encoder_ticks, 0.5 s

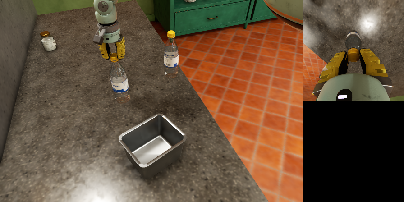R joints -40 22 -22 7 -16 -33 102, 382 445 990, 1 0 -100, 36 93 0, 26. Torso joints 730. Camera -350 483 1420, 71 -16 -68, -27 -96 -5
1589,2303,1793,2123,1863,1670,3203,26,730

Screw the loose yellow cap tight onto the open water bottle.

1582,2302,1798,2123,1862,1672,3344,47,730
